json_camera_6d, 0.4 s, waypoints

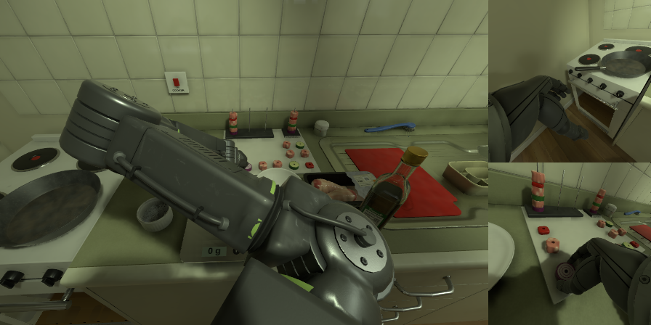R -47 15 724, -28 52 81, 72 -44 54, 21, tips 13 15 104, 13 61 105, 6 37 61, -8 34 55, -18 33 50. L -501 295 92, 17 39 90, 93 24 -28, 72, tips 13 3 104, 18 -82 105, 4 -82 105, -11 -82 102, -23 -83 89. Base. Head -58 40. Camera 498, 0 -77 -64
{"right": {"position": [-0.047, 0.015, 0.724], "rotation": [-0.635, -0.733, 0.244, 0.718, -0.444, 0.536], "gripper": 0.021, "thumb": [0.013, 0.015, 0.104], "index": [0.013, 0.061, 0.105], "middle": [0.006, 0.037, 0.061], "ring": [-0.008, 0.034, 0.055], "little": [-0.018, 0.033, 0.050]}, "left": {"position": [-0.501, 0.295, 0.092], "rotation": [0.328, -0.887, 0.325, 0.929, 0.241, -0.280], "gripper": 0.072, "thumb": [0.013, 0.003, 0.104], "index": [0.018, -0.082, 0.105], "middle": [0.004, -0.082, 0.105], "ring": [-0.011, -0.082, 0.102], "little": [-0.023, -0.083, 0.089]}, "base": [0.000, 0.000, 0.000], "head": [-1.011, 0.696]}

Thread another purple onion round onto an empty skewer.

{"right": {"position": [-0.045, -0.014, 0.709], "rotation": [-0.635, -0.733, 0.243, 0.718, -0.444, 0.537], "gripper": 0.005, "thumb": [0.014, 0.028, 0.102], "index": [0.014, 0.048, 0.103], "middle": [0.006, 0.037, 0.057], "ring": [-0.008, 0.034, 0.052], "little": [-0.017, 0.033, 0.046]}, "left": {"position": [-0.501, 0.295, 0.093], "rotation": [0.328, -0.887, 0.325, 0.929, 0.241, -0.280], "gripper": 0.072, "thumb": [0.013, 0.003, 0.104], "index": [0.018, -0.082, 0.105], "middle": [0.004, -0.083, 0.105], "ring": [-0.011, -0.082, 0.102], "little": [-0.023, -0.083, 0.089]}, "base": [0.000, 0.000, 0.000], "head": [-1.009, 0.697]}
